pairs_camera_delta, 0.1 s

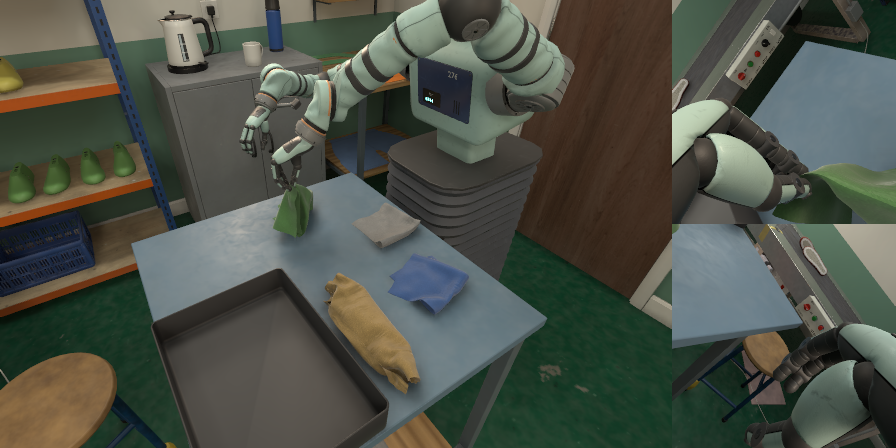R -228 -217 1076, -9 87 48, -54 36 -76, 38, tips 13 14 104, 17 65 105, 4 65 105. L -105 -87 828, 1 80 60, 93 -23 28, 0, tips 13 -31 105, 18 -41 105, 5 -40 105. Base. Camera 576, -1 -80 -60

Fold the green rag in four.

R: position x=+0 y=+0 z=+0 grip=+1 thumb thumb_x=+0 thumb_y=-1 thumb_z=+0 middle middle_x=+0 middle_y=+0 middle_z=+0 | L: position x=+6 y=+13 z=-2 thumb thumb_x=+3 thumb_y=-33 thumb_z=-17 index index_x=-3 index_y=+20 index_z=-11 middle middle_x=+0 middle_y=+9 middle_z=-5 | base forward=+0 left=+0 turn_left=+0.0
